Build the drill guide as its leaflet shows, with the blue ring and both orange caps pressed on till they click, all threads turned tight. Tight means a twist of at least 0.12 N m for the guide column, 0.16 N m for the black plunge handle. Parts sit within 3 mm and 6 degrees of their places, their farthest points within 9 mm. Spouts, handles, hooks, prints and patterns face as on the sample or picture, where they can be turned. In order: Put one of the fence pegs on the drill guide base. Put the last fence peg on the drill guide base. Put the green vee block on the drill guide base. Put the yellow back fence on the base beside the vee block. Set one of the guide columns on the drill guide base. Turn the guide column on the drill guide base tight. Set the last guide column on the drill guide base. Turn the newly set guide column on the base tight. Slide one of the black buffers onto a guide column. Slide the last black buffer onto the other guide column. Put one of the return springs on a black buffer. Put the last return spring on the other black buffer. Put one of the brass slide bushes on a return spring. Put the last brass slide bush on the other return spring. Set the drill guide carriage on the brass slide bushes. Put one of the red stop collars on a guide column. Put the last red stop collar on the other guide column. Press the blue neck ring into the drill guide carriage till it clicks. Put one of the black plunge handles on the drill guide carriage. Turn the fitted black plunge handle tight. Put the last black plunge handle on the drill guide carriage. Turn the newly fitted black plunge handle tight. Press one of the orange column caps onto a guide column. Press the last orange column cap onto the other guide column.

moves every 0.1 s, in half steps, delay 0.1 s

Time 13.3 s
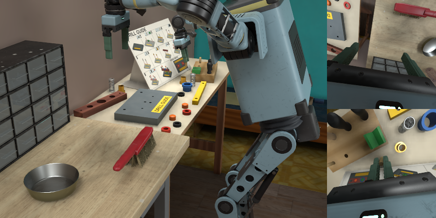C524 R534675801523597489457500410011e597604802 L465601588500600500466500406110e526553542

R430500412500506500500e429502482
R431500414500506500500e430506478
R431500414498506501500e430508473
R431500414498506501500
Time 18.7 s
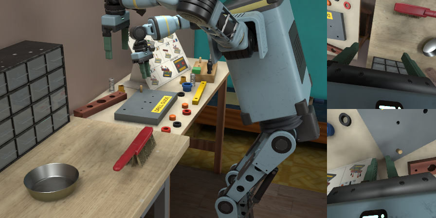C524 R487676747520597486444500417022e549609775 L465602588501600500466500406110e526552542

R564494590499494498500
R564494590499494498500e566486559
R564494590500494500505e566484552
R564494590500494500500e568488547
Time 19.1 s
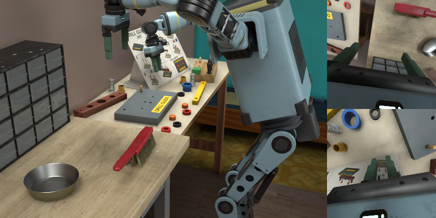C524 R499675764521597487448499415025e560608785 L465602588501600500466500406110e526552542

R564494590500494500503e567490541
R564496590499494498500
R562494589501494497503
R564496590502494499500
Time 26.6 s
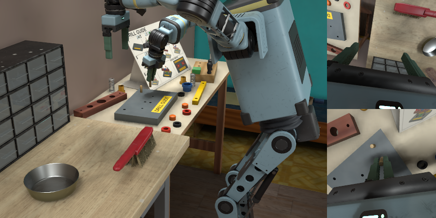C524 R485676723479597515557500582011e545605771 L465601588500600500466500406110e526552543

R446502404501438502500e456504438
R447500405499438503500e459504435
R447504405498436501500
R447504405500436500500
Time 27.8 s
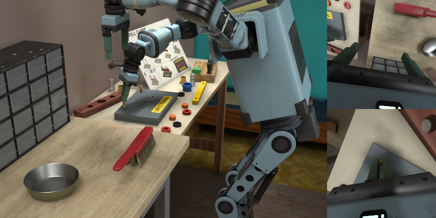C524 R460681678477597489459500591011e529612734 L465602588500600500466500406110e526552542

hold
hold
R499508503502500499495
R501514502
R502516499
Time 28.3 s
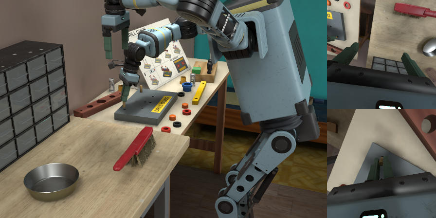C524 R460682679476597490459500591011e529612734 L465602588500600500466500406110e526552542

R500512500
R500514500
R500516500e499502494
R500512500e498500496
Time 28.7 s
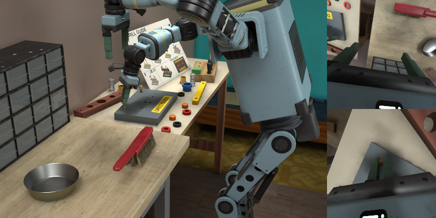C524 R460685679477597490459500591010e529614733 L465602588500600500466500406110e526552542

hold
hold
hold
R500516500
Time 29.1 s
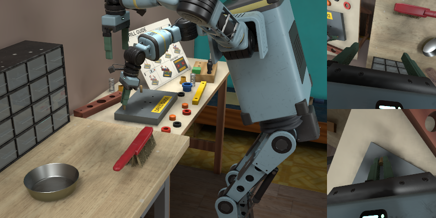C524 R460685679477597490459500591010e529613733 L465602588501600500466500406110e526552542

R498526501
R498532501
R498530501
R500522500
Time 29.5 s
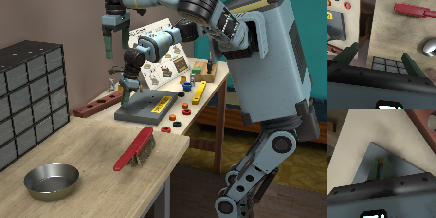C524 R460688678477597490459500591010e529615732 L465601588500600500466500406110e526552542

R501516502
R501510502
R501502502
R500500500
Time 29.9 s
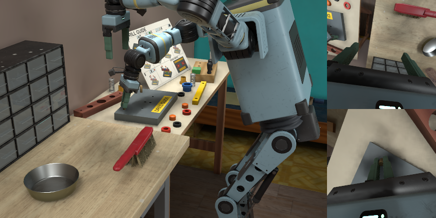C524 R460689678476597490459500591010e529616732 L465602588501600500466500406110e526552542

hold
hold
hold
R500500500500500500512
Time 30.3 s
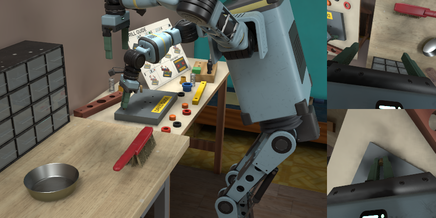C524 R460689678477597490459500591010e529616732 L465602588500600500466500406110e526552542

hold
hold
hold
R501496502
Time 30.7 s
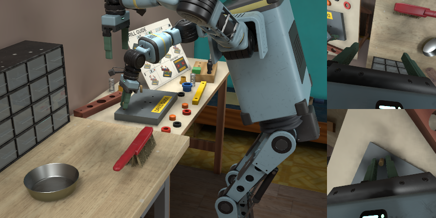C524 R460689678477597490459500591022e529616732 L465601588500600500466500406110e526552542

R506474504
R514452512500506500500
R527450532499526503500
R538462558499548503500e513464571
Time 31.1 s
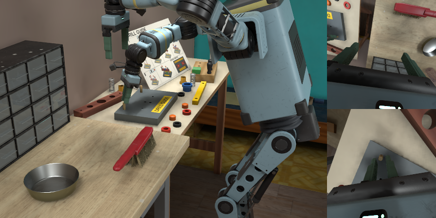C524 R463681682475596492467499594022e530611739 L465602588500600500466500406110e526552542

R544474573499562503500
R546484578500566504500
R550494581500568504500
R550496581500570504500
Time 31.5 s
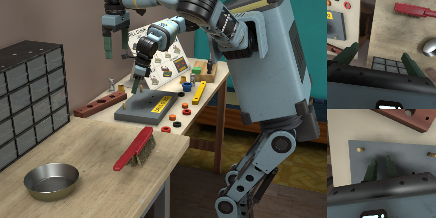C524 R473677698470595504514500599022e535606755 L465602588501600500466500406110e526552542

R550496581502570504500
R551496583502570504508e527492547
R551496583502568504500
R552498582503568503513
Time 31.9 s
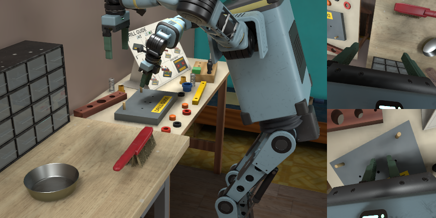C524 R484675716473594520560500580030e541605766 L465601588500600500466500406110e526552542

R553498579503568501500
R553498579503568501512
R553498579505570502500
R555498579505568502511
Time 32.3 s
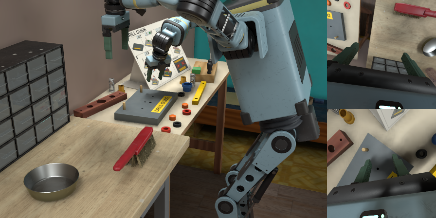C524 R494675731484593532589500546053e547606773 L465602588501600500466500406110e526552542

R555498579504568500500e535498537
R555498579504568500507
R554496577504568500500
R556498576504568498500
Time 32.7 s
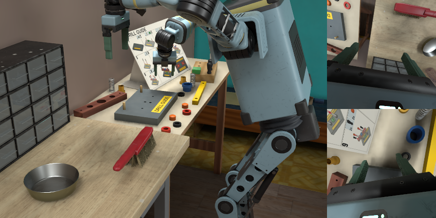C524 R508674750503592539599501490071e557607783 L465602588501600500466500406110e526552542

R556498576504568498500
R557498573506568498500
R557498572505568496500e548496532
R555498572503568497500e550494531
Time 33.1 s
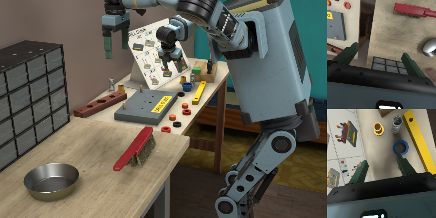C524 R520674766524590535582500442071e567607790 L465602588500600500466500406110e526552542

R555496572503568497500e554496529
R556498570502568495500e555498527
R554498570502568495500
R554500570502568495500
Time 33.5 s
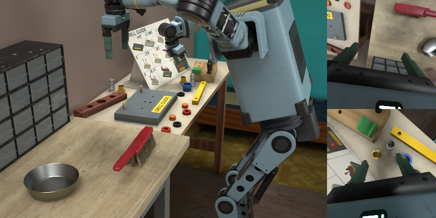C524 R532673781542589519542500409071e579607796 L465602588500600500466500406110e526552542

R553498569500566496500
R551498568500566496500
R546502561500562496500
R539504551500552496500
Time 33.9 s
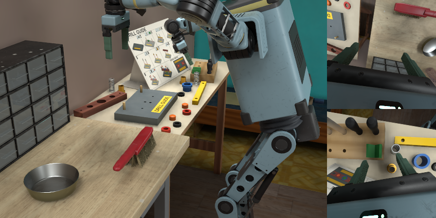C524 R542673794549587500500500400071e588607799 L465602588500600500466500406110e526552542

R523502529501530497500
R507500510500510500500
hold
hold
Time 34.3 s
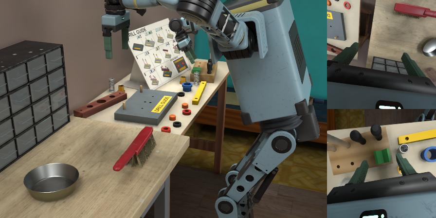C524 R546673800549587490481500402071e593607801 L465602588500600500466500406110e526552542

R506520498
R512540497
R516550496500498500500
R514546496e502508499
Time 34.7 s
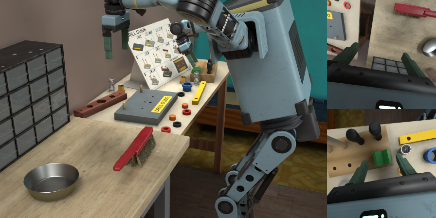C524 R547679799549587490481500402071e594608800 L465602588501600500466500406110e526552542

R512540497
R510532498
R506520499
hold
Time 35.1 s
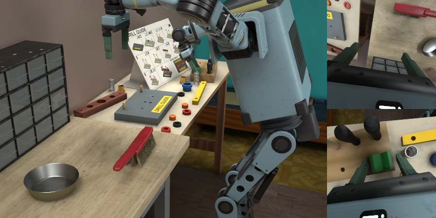C524 R550687799549587491482500402071e594611800 L465602588500600500466500406110e526552542

hold
R500498500500500500496
hold
R500500500500500500496
R500500500500500500496
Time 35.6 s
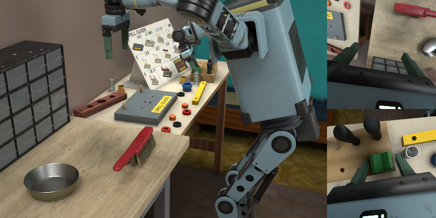C524 R550687799549587491482500402067e594611800 L465602588500600500466500406110e526552542

R500500500500500500496
R500500500500500500496
R500500500500500500496
R500500500500500500496
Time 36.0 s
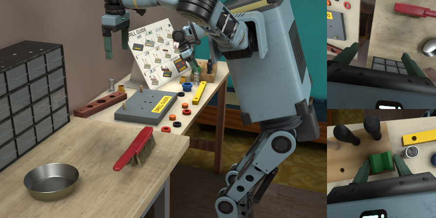C524 R550687799549587491482500402059e594611800 L465602588501600500466500406110e526552542

R500500500500500500496
R500500500500500500496
R500500500500500500496
R500500500500500500496
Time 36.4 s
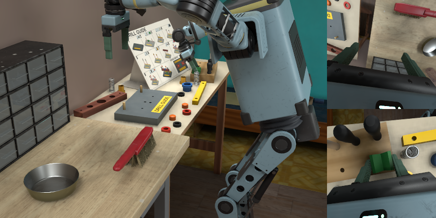C524 R550687799549587491482500402049e594611800 L465602588500600500466500406110e526552542

R500500500500500500496
hold
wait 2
R499478498
R495454493
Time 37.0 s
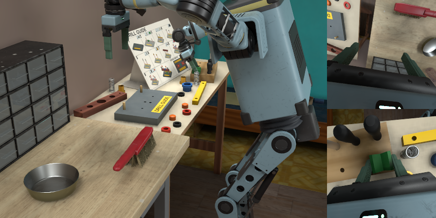C524 R550687799549587491482500402049e594611800 L465602588501600500466500406110e526552542

R481440471500502500500
R466442447
R453456425500502500500
R446474414499502498500e444498487
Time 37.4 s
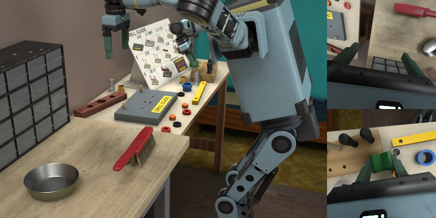C524 R543674788548587490480500402049e591608800 L465602588500600500466500406110e526552542

R444484409499504498500e436500482
R441490408
R442494410500504500500
R444496409
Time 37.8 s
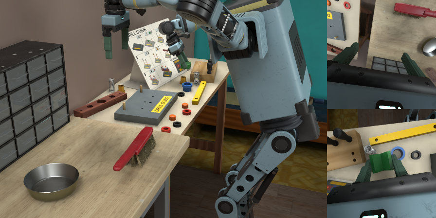C524 R533672771549586490479500402049e580608797 L465601588500600500466500406110e526552542

R444498409
R443498407498502501500e430506458
R441500408498504501500e430504454
R442500410501504502500
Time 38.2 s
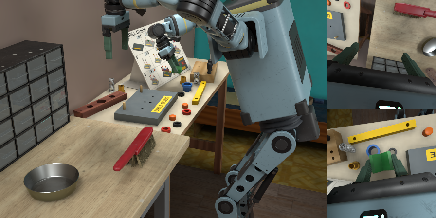C524 R520671751549586488477500403049e565611788 L465602588501600500466500406110e526552543

R444502409
R444500409500502500500
R442502410500504500500
R442506410e439504424
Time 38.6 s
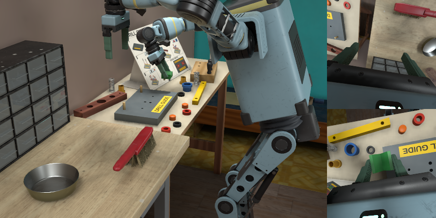C524 R508671732549586488475500403049e550613776 L465602588500600500466500406110e526552543

R444510409498504501500e443502418
R444512409
R444520411501502502500
R447530416501502502500
